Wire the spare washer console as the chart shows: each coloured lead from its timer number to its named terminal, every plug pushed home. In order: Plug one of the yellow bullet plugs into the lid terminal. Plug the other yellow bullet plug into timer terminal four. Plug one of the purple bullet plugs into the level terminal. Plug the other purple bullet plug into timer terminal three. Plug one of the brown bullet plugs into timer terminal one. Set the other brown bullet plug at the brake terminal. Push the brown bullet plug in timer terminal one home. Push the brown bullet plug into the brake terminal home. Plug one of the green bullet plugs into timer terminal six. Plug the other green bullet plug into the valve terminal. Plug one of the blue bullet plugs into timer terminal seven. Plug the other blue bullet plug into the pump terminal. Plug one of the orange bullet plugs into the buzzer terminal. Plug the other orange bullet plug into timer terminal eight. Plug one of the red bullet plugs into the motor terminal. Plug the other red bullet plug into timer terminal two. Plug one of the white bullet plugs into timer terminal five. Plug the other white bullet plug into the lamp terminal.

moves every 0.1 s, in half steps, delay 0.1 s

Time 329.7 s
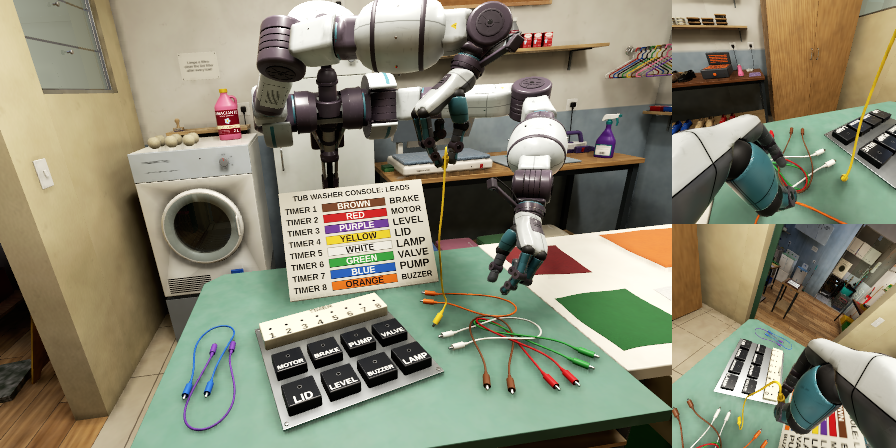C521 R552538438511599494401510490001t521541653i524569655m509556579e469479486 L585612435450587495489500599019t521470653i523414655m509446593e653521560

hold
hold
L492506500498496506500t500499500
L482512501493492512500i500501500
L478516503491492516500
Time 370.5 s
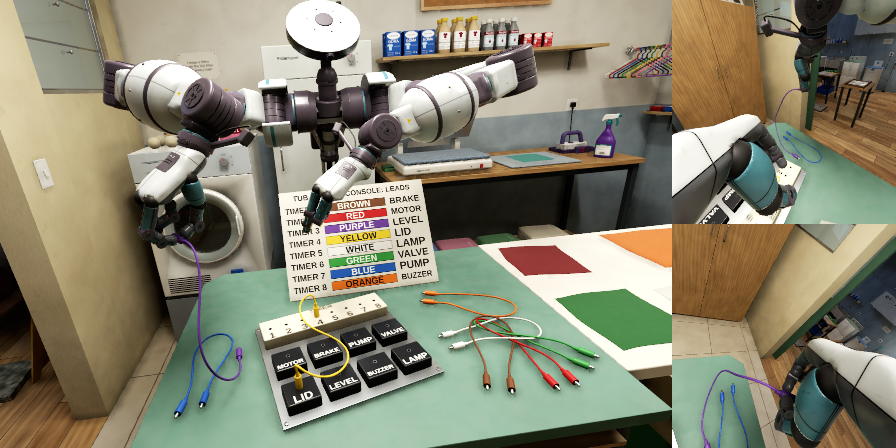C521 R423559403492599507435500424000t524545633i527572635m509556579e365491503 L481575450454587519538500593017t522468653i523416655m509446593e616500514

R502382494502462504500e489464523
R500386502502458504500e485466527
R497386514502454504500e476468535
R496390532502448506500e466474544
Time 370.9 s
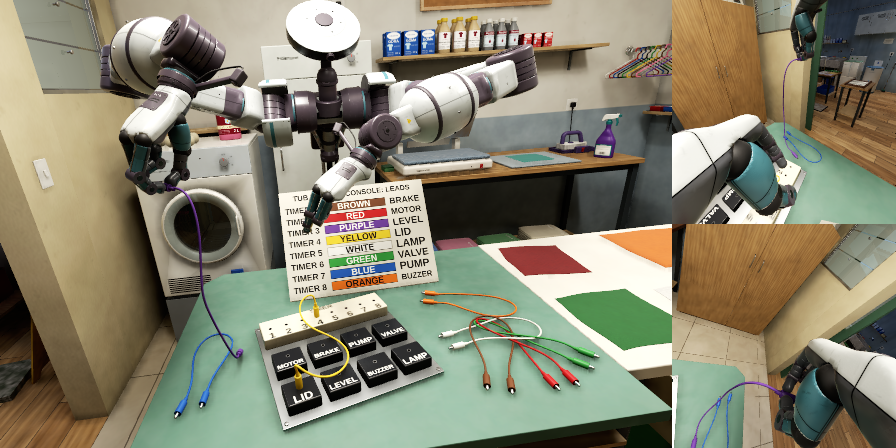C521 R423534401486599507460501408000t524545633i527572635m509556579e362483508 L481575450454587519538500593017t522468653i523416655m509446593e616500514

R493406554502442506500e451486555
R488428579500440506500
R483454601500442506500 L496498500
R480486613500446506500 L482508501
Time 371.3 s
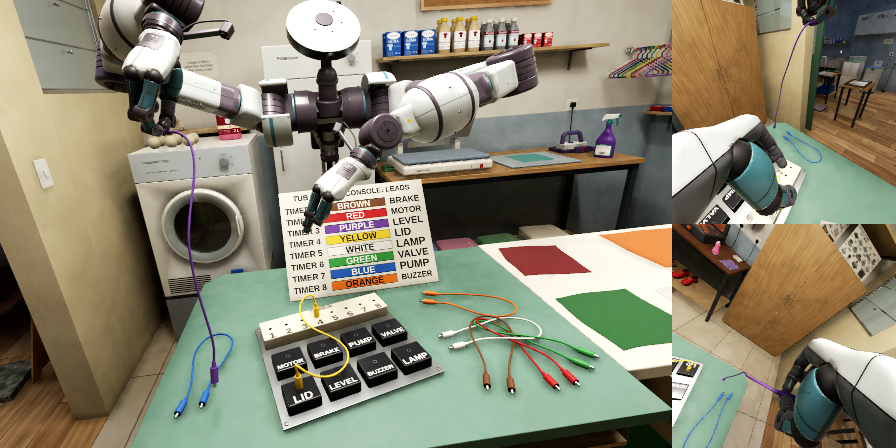C521 R421513412479598499501500400000t524545633i527572635m509556579e352480520 L481574450454587519538500593017t522468653i523416655m509446593e616499514

R480502617500448506500e425546584 L464510496
R482518617502450506500e427550590 L440520491
R482530611502454504500e437556585 L420534490
R485550593500462502500e446560579 L410548489
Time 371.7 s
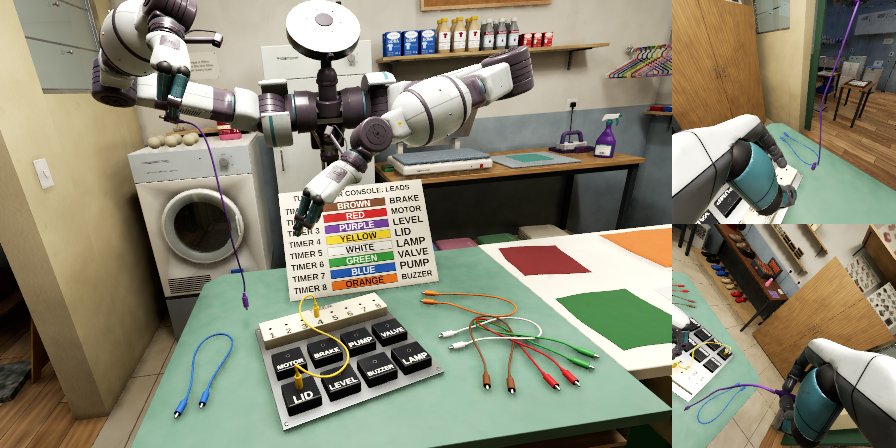C521 R417512437475596488540499408000t524545633i527572635m509556579e336490539 L474577449454587519538500593017t522468653i523416655m509446593e611501510

R488566571502472500500 L418566490500500500500
R494564538504484500500 L444578493e450560465
R499552510 L472578495e471558480
R504534500i501494497 L494562498
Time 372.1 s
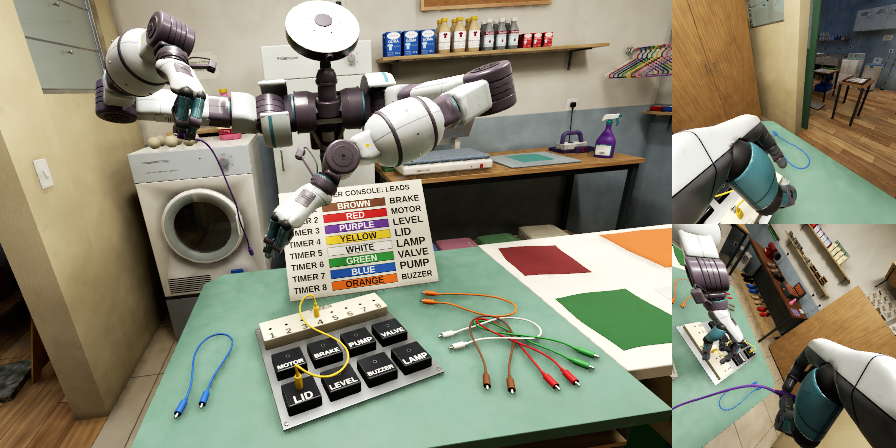C521 R414524452476595482559499419000t524545633i527572635m509556579e327501552 L457590448454587520538499592017t522468653i523416655m509446593e596511500

R506516500t501504498i501496498 L502538500
R502506502t501503499i501497499
Rm500500501 L498504502
Rm500500502
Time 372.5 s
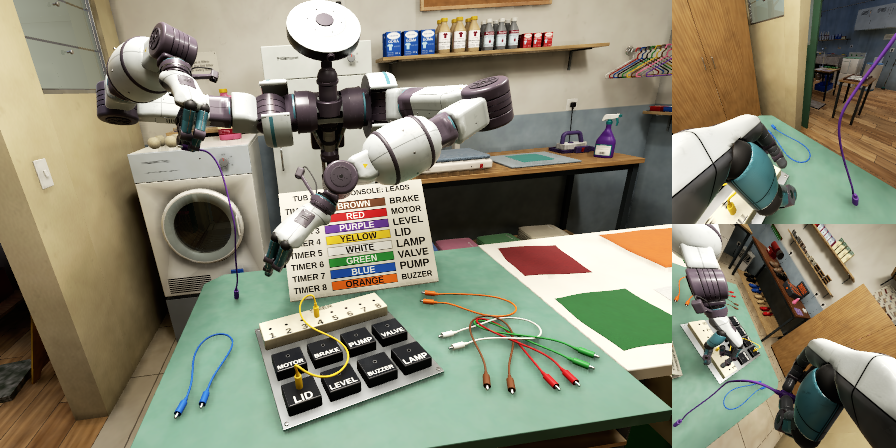C521 R415528452476596483559500419000t524545633i527572636m509556579e326502552 L457599447454587519538500593017t522468653i523416655m509446593e595518499

Ri500497498 L500502500
hold
hold
R502500500 L502498500
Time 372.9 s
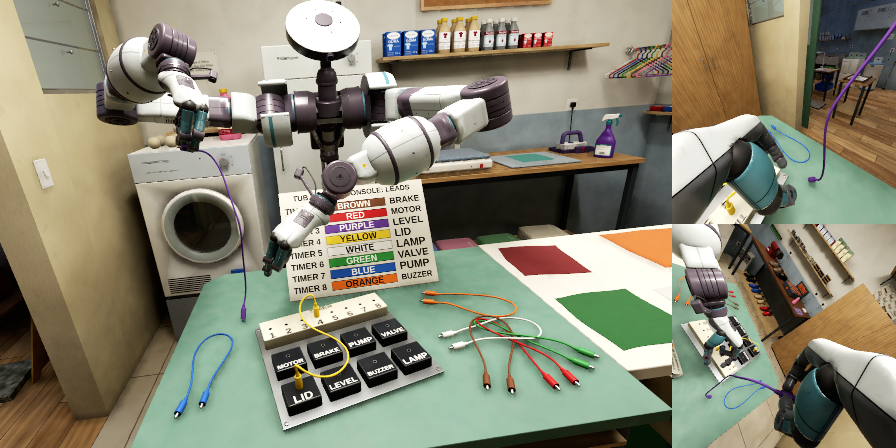C521 R415529452476596483559500419000t524545633i527572635m509556581e326502552 L456599447454587519538500593017t522468653i523416655m509446593e595518499

R502500500 L502498498
hold
L500500500
hold
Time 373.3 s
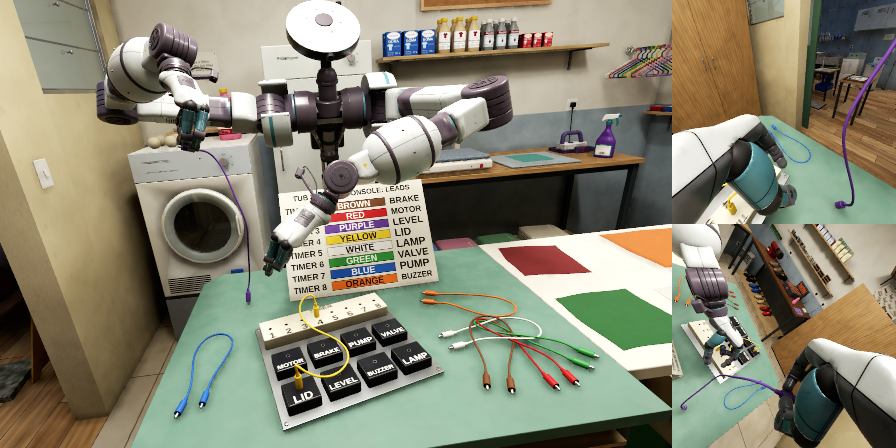C521 R415529452476596483559500419000t524545633i527572635m509556581e326502552 L457599447454587519538500593017t522468653i523416655m509446593e595518499

hold
hold
hold
hold
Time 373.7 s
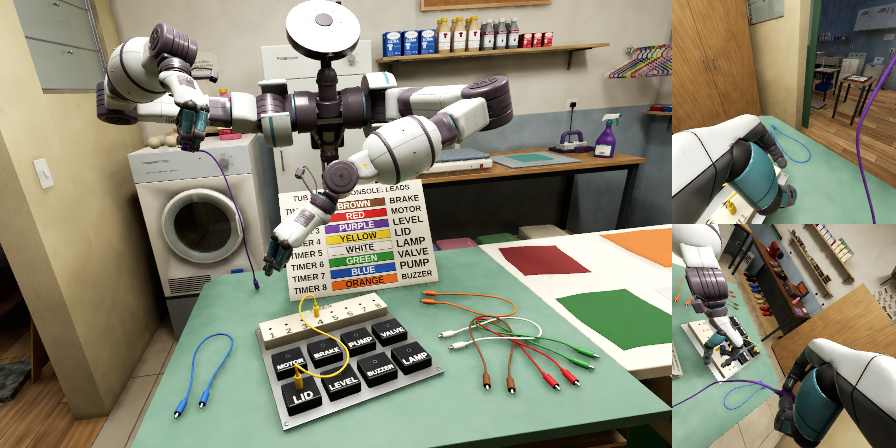C521 R415529452476596483559500419000t524545633i527572635m509556581e326502552 L457599447454587519538500593017t522468653i523416655m509446593e595518499

hold
hold
hold
hold
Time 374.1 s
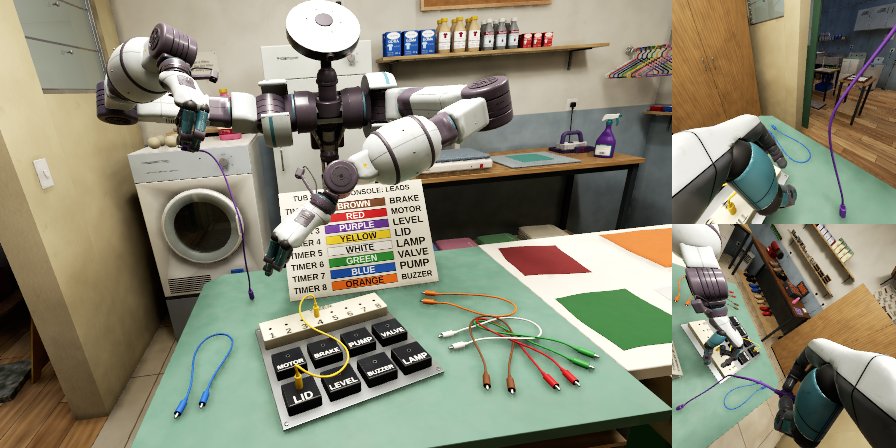C521 R415529452476596483559500419000t524545633i527572635m509556581e326502552 L457599447454587519538500593017t522468653i523416655m509446593e595518499

hold
hold
hold
hold
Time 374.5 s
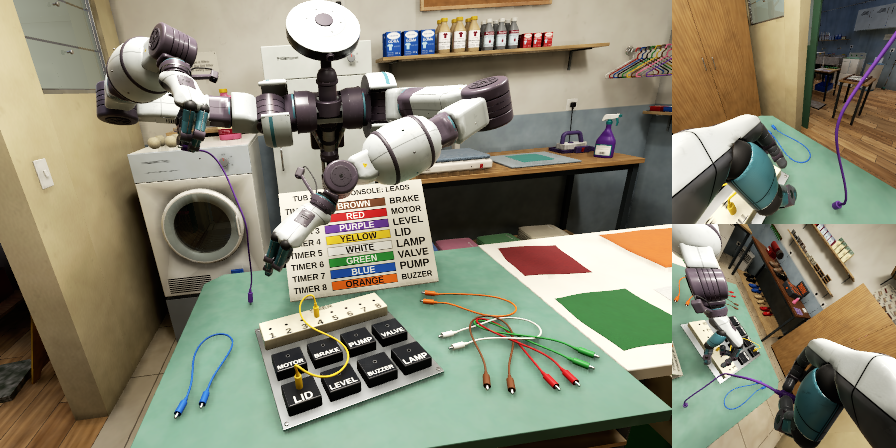C521 R415529452476596483559500419000t524545633i527572635m509556581e326502552 L457599447454587519538500593017t522468653i523416655m509446593e595518499

hold
hold
hold
hold
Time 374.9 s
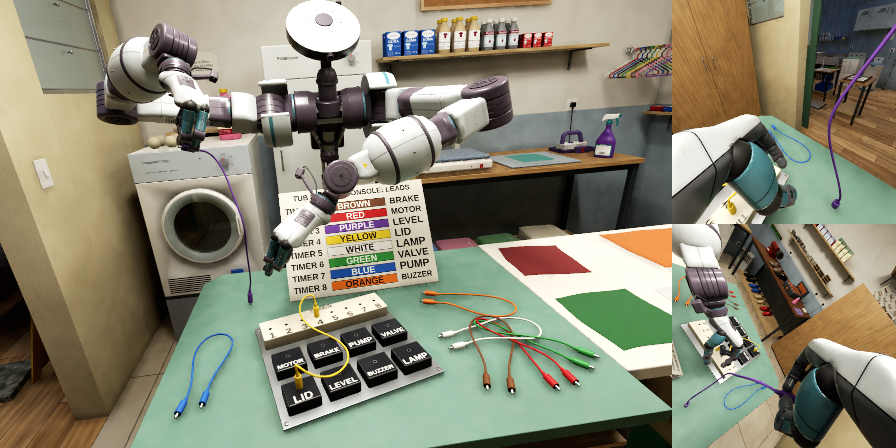C521 R415529452476596483559500419000t524545633i527572635m509556581e326502552 L457599447454587519538500593017t522468653i523416655m509446593e595518499

hold
hold
hold
hold
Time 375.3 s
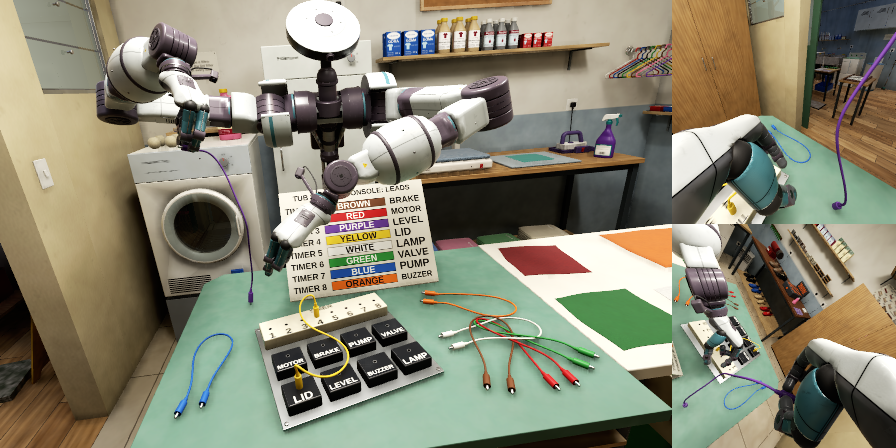C521 R415529452476596483559500419000t524545633i527572635m509556581e326502552 L457599447454587519538500593017t522468653i523416655m509446593e595518499

hold
hold
hold
hold
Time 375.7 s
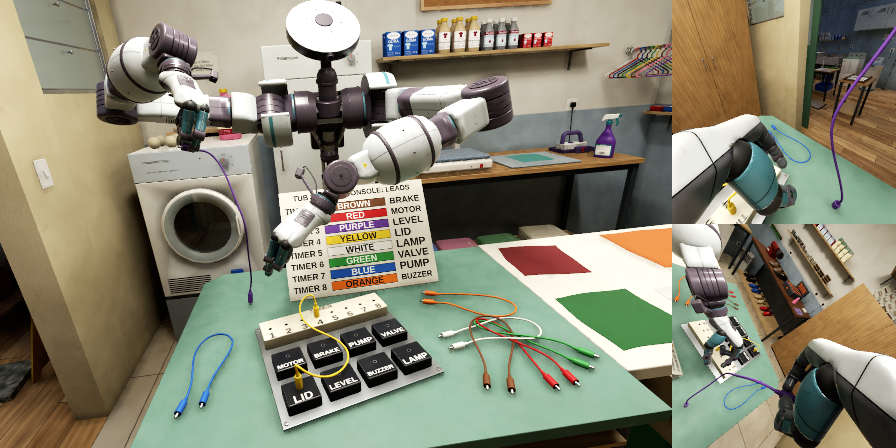C521 R415529452476596483559500419000t524545633i527572635m509556581e326502552 L457599447454587519538500593017t522468653i523416655m509446593e595518499

hold
hold
hold
hold
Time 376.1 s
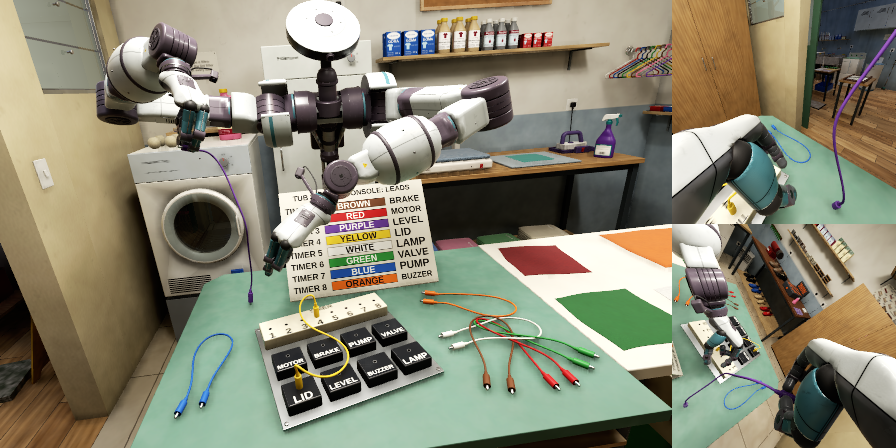C521 R415529452476596483559500419000t524545633i527572635m509556581e326502552 L457599447454587519538500593017t522468653i523416655m509446593e595518499

hold
hold
hold
hold
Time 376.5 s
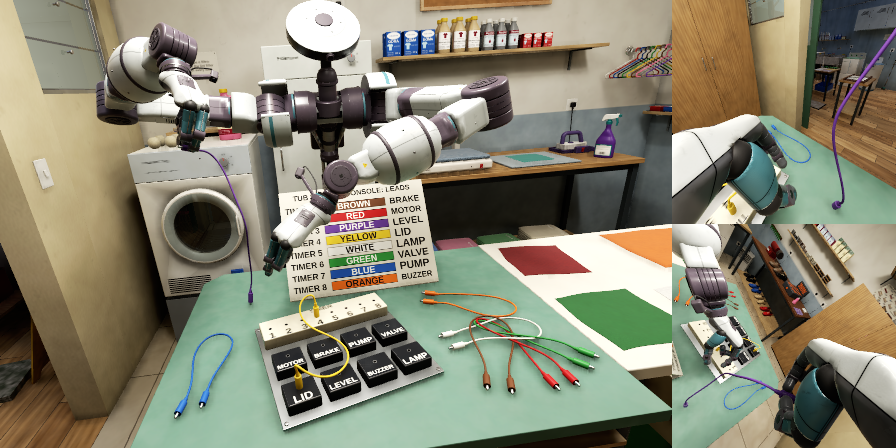C521 R415529452476596483559500419000t524545633i527572635m509556581e326502552 L457599447454587519538500593017t522468653i523416655m509446593e595518499

R500496498
R498492496
R496492494
R495494490
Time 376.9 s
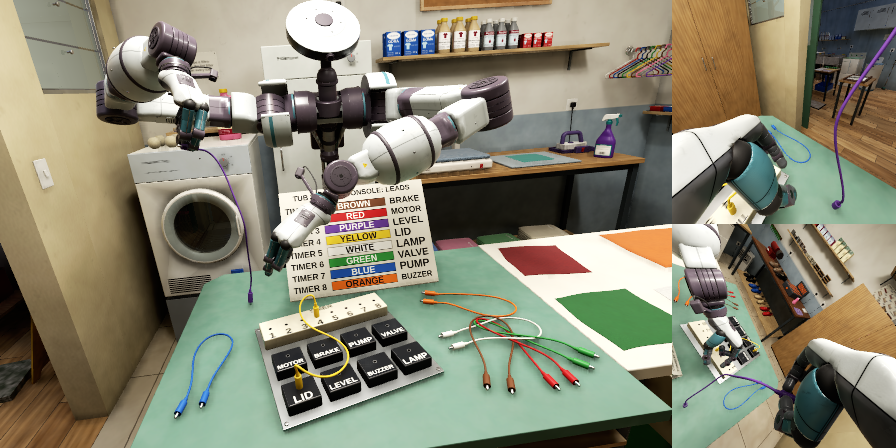C521 R415528451476596483559500419000t524545633i527572635m509556581e327502552 L457599447454587519538500593017t522468653i523416655m509446593e595518499

R491496481
R487498475
R483500473
R484500471
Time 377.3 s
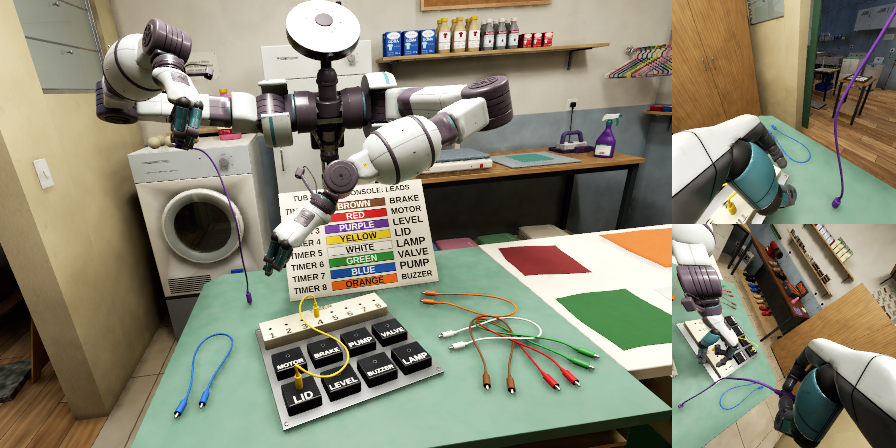C521 R413527448476596483559501419000t524545633i527572635m509556581e327501551 L457599447454587519538500593017t522468653i523416655m509446593e595518499

R483500473
R485502475498500500500
R489504479
R493504486
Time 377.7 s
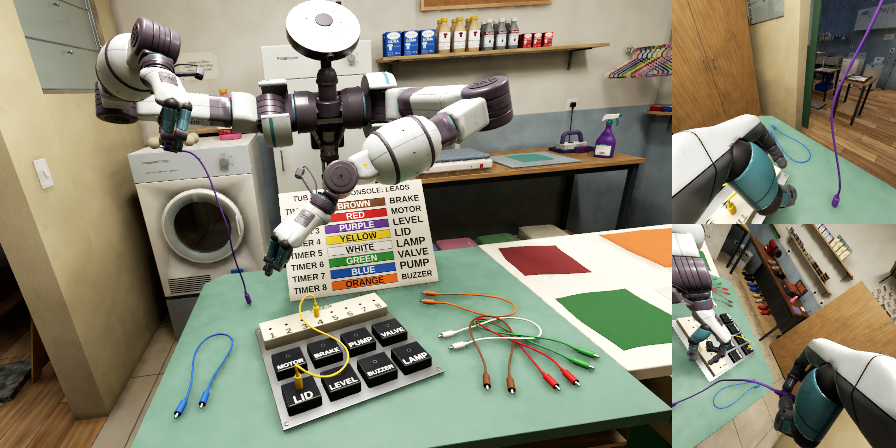C521 R409527441476596483559500419000t524545633i527572635m509556581e328501549 L457599447454587519538500593017t522468653i523416655m509446593e595518499

R496506492
R498508498
R500508500
R500506500
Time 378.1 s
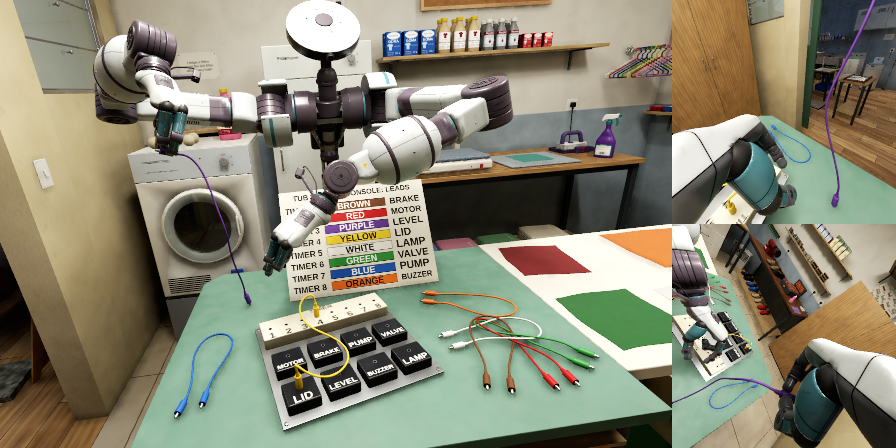C521 R409528440476596483559500419000t524545633i527572635m509556581e328502549 L457599447454587519538500593017t522468653i523416655m509446593e595518499

hold
hold
hold
hold
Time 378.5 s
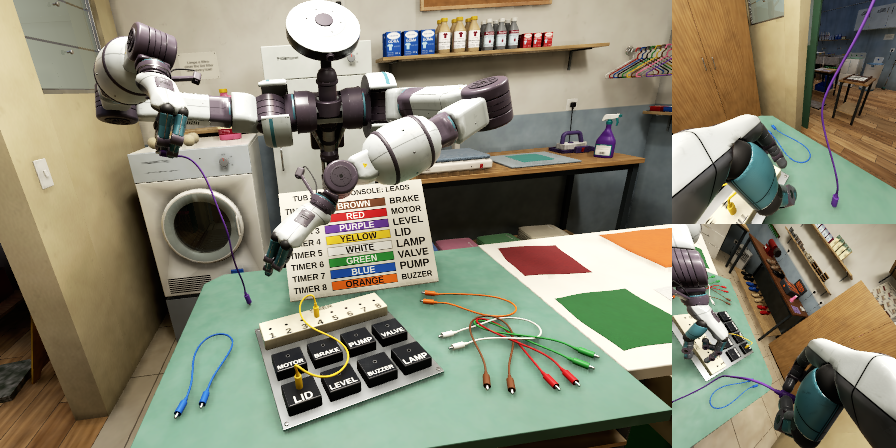C521 R409529440476596483559500419000t524545633i527572635m509556581e328502549 L457599447454587519538500593017t522468653i523416655m509446593e595518499

hold
R498500502
hold
hold
hold
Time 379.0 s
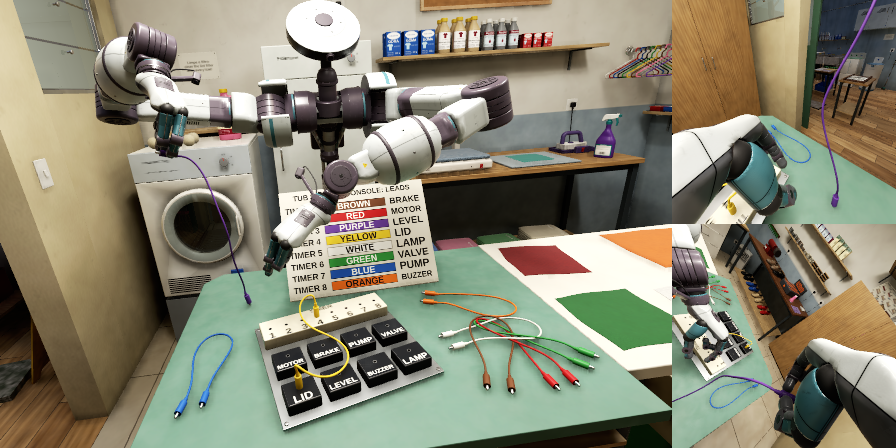C521 R408529440476596482559500419000t524545633i527572635m509556581e328502549 L457599447454587519538500593017t522468653i523416655m509446593e595518499

Rt500503498m500500501
hold
L500502500
L492510502502504500500
